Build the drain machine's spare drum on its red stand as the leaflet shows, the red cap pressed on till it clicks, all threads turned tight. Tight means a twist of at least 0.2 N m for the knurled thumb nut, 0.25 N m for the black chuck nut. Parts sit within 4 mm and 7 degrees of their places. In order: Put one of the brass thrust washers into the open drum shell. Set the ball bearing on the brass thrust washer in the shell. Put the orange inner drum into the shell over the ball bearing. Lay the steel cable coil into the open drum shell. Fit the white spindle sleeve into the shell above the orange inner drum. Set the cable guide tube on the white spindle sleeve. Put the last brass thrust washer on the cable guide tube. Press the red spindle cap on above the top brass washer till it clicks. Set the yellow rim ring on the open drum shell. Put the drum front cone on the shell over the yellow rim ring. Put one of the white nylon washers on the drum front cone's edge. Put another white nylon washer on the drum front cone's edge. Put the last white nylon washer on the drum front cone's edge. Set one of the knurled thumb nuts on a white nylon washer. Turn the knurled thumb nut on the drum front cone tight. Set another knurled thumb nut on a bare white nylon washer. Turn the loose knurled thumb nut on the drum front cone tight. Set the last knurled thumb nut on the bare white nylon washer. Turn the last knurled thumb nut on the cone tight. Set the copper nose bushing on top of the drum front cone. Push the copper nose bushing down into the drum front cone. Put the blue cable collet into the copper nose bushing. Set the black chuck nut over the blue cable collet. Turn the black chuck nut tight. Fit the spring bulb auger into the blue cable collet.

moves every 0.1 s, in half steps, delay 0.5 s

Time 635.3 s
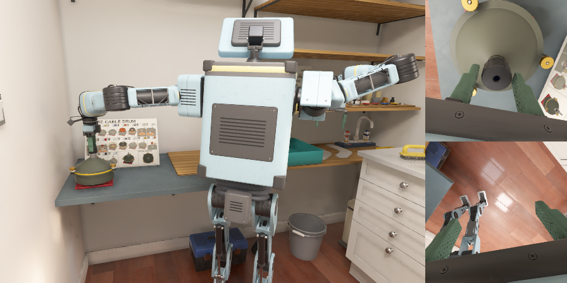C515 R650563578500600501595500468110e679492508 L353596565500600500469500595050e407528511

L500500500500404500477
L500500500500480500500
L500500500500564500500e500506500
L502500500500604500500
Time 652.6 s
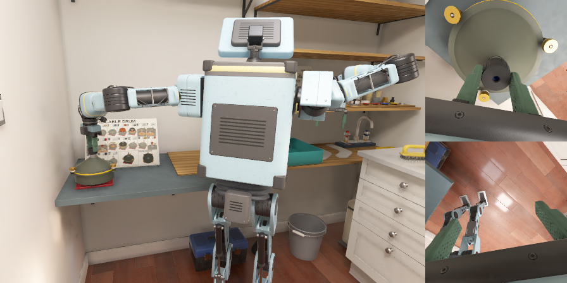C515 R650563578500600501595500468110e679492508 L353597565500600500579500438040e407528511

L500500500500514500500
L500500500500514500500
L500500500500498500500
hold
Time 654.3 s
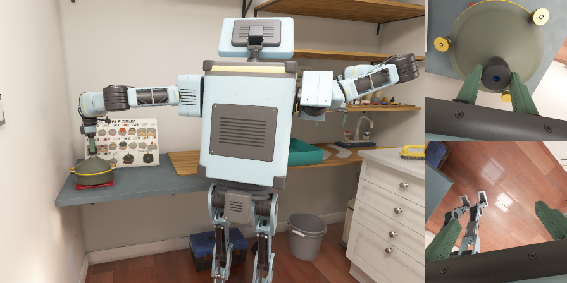C515 R650563578500600501595500468110e679492508 L353597565500600500537500407040e407528511

L502482502
L509468505
L529456513
L553454523
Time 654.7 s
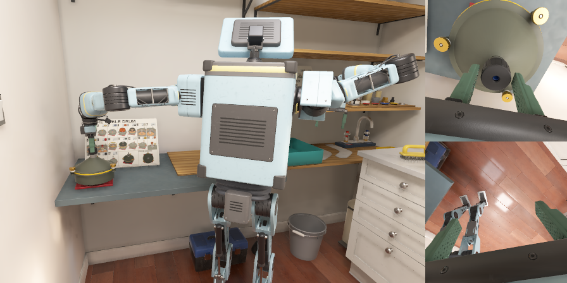C515 R650563578500600501595500468110e679492508 L353597565500600500537500407050e407528511

L575466536
L589482546e508492486
L596494549e505500493
L597502548
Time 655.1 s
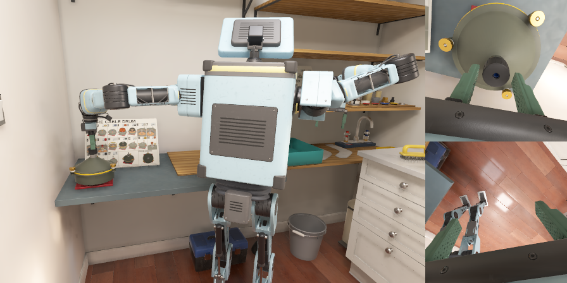C515 R650563578500600501595500468110e679492508 L355592566500600500536501407050e407526510

L597508548
L597510546
L595512547e488506522
L595514547e483510531
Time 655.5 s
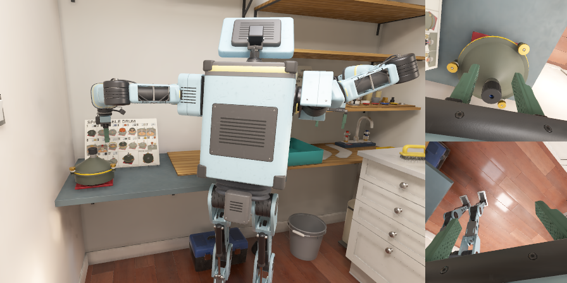C515 R650563578500600501595500468110e679492508 L372586574499600500536501407050e409522507

L597514548e480510540
L595514547e478508548
L597514546e478506559
L595512545e477506567
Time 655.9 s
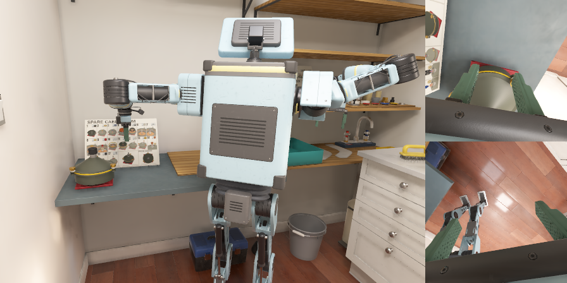C515 R650563578500600501595500468110e679492508 L392588584499600500536501407050e408521509

L596512542e479508577
L596512542e480510587
L598514540e486510598
L598512538
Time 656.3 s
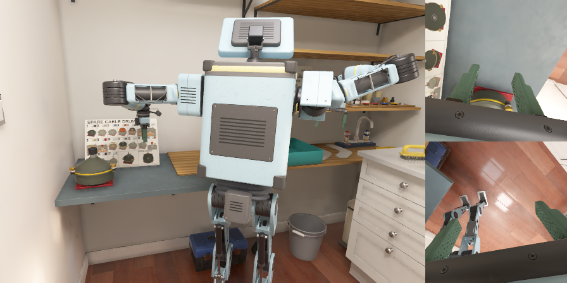C515 R650563578500600501595500468110e679492508 L413591594499600500536501407050e404523517

L600514538
L601512534
L600514530
L602514527
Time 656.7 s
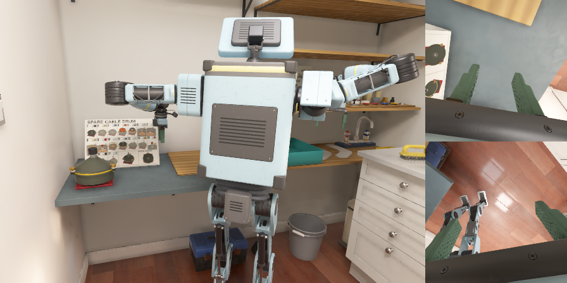C515 R650563578500600501595500468110e679492508 L434594604499600501536501407050e399525534

L603514523
L602512517
L605514510
L605518507500500500500e572506614
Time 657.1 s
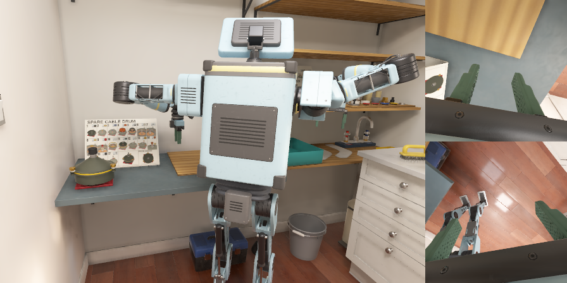C515 R650563578500600501595500468110e679492508 L456597612499600501536501407050e399526558

L602524505
L596532504
L579546501
L555552501
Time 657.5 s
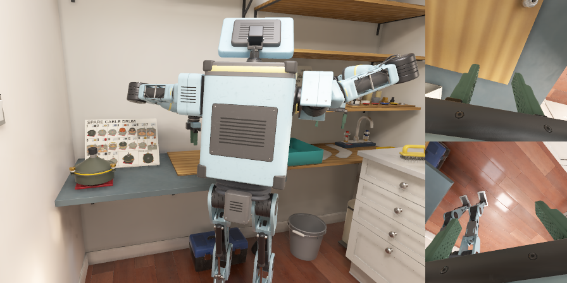C515 R650563578500600501595500468110e679492508 L479600616500600501536501407050e407527585

L528544499
L510532500
L500518500
L498506500
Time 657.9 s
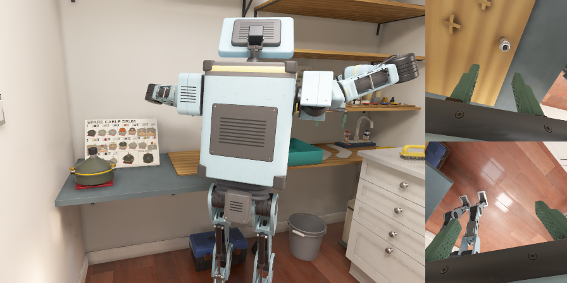C515 R650563578500600500595500468110e679492508 L500606617500600501536501407050e424530608

hold
hold
hold
hold
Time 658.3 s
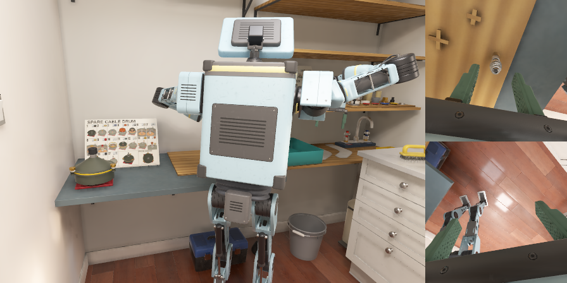C515 R650563578500600501595500468110e679492508 L506615617500600501537501407050e433535614

L500502500
hold
L500502498
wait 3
L498512500500500500485
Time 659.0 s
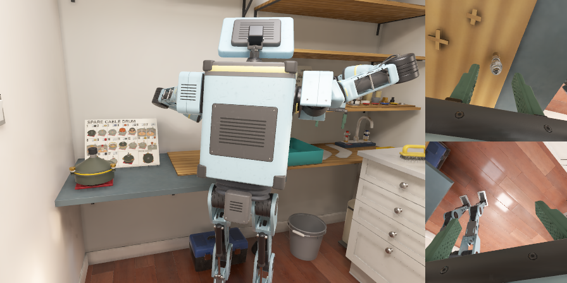C515 R650563578500600501595500468110e679492508 L506615617500600501536501407050e433536614

L496524501
L498534500e507508505
L500536502
L500528502
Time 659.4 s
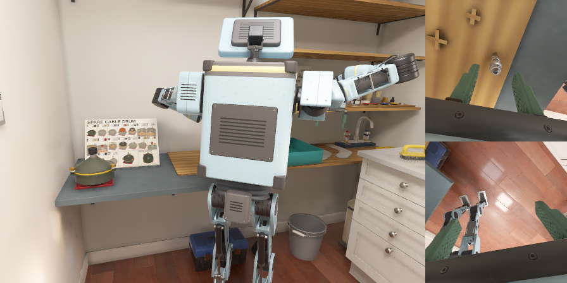C515 R650563578500600501595500468110e679492508 L506615617500600501536501407050e433536614

L500518500
L500510500
hold
hold
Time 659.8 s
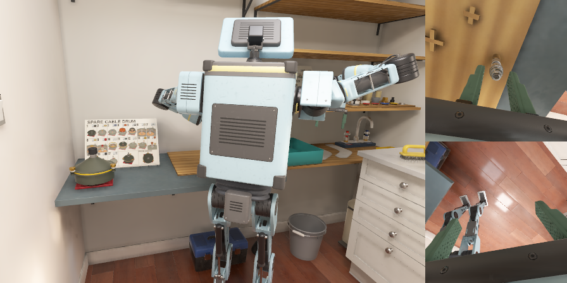C515 R650563578500600501595500468110e679492508 L505621617500600501536501407035e433537614

L500500500500500500474
hold
hold
hold
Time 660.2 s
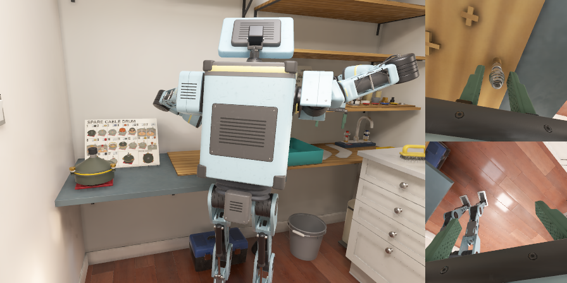C515 R650563578500600501595500468110e679492508 L506624617500600501536501407035e434539615

hold
hold
L500480500
L498460500
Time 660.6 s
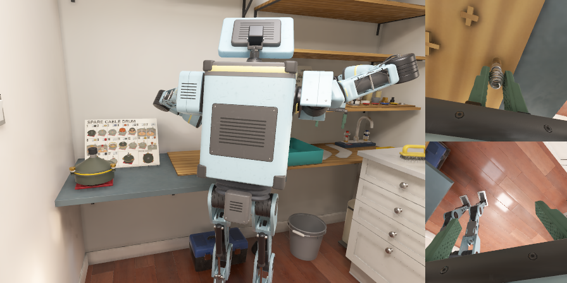C515 R650563578500600501595500468110e679492508 L506624617500600501536501407020e434539615

L492436499
L479422497
L451422498
L422432497
L406446496
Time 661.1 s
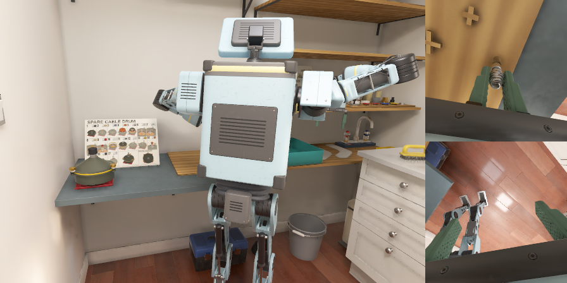C515 R650563578500600501595500468110e679492508 L505621617500600501536501407020e434539614

L398460495
L395470493
L393474490
L394476484
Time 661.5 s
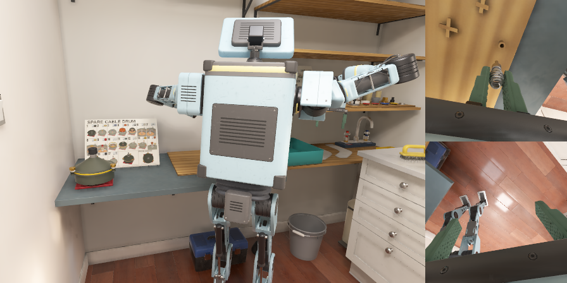C515 R650563578500600501595500468110e679492508 L498606617500600501536501407020e426532609

L395476477500500500500e459498369
L394478473e471506367
L397478469
L397476467
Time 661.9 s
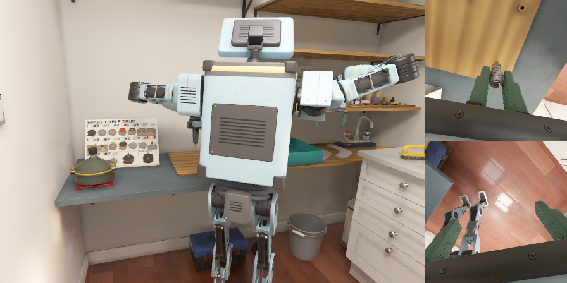C515 R650563578500600501595500468110e679492508 L475597616500600501536501407020e408527587

L399476465
L398476461e512500392
L400476458e518502402
L402476458e522500413
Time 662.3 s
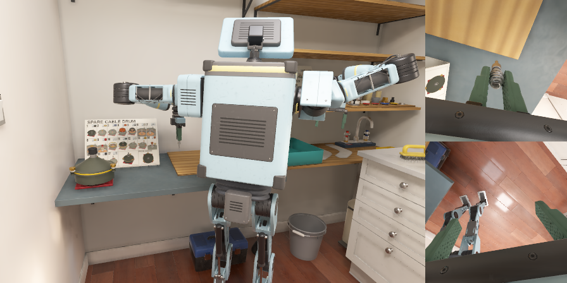C515 R650563578500600501595500468110e679492508 L452592610500600501536501407020e399527558

L401476456e523496423
L401478454e523496435
L401476454e521494444
L403476454e521494454
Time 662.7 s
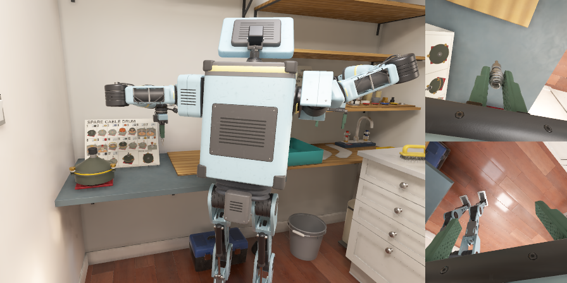C515 R650563578500600501595500468110e679492508 L430587602500600501536501407020e400527533

L403478452e518494462
L401478452e515492471
L401476452e511492480
L401478452e506492489
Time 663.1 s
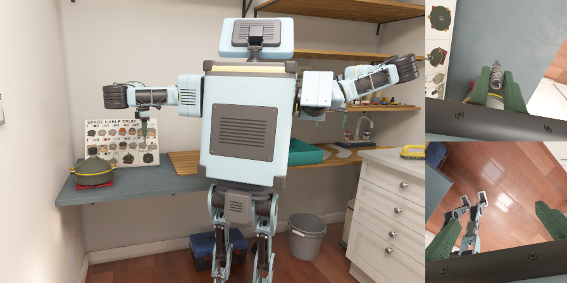C515 R650563578500600501595500468110e679492508 L408581592500600501536501407020e405526516

L401482452e503494495
L400488450
L403496452
L414512458
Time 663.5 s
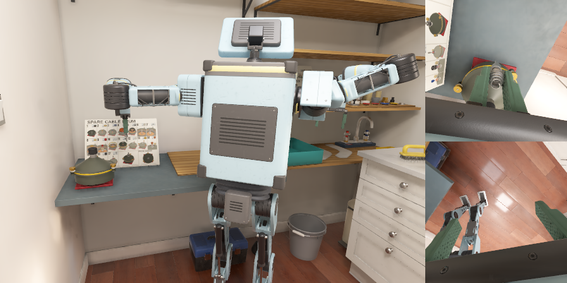C515 R650563578500600501595500468110e679492508 L387576581500600501536500407020e409525508

L431526467
L459532483
L483530495
L498520500
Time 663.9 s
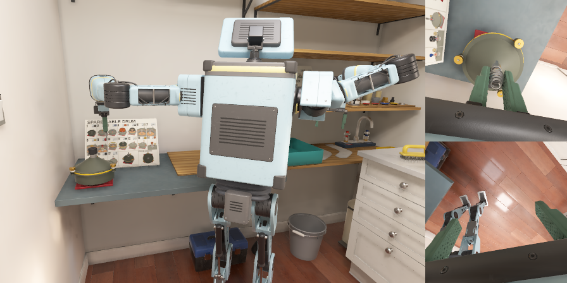C515 R650563578500600501595500468110e679492508 L366573570501600501536500407020e409524507

hold
hold
hold
hold
